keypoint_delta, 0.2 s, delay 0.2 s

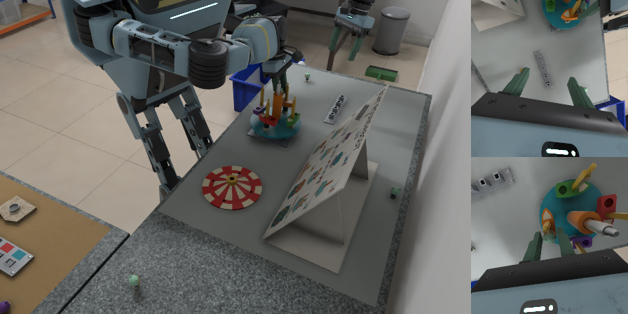R 152 636 1038, 19 97 -12, -53 0 -85, 31. L 340 517 1090, -21 97 -13, -54 0 84, 77. Base. Camera 1549, 0 66 75, 100 0 0

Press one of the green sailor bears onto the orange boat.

R500502501484500472516500524 L500500500 B500500500
